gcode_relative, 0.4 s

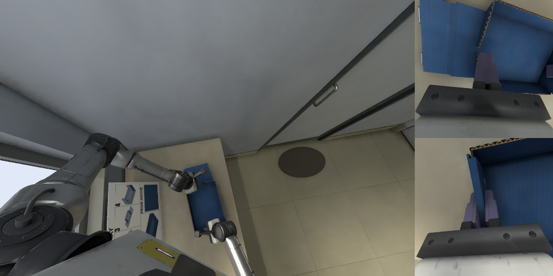R 67 -42 56, -30 37 -88, 78 63 0, 9. L 257 100 121, 18 -39 -90, -74 -65 14, 0. Base. Head 23 69. Camera 211 22 997, 33 14 -93, 39 -92 0

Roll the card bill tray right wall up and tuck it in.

T1 G91 G1 X-61.7 Y-37.3 Z6.2 A0.3 B0.1 C3.3 S0.2
T2 G91 G1 X-0.6 Y17.9 Z-3.6 A-6.5 B3.9 C1.5 S0.2
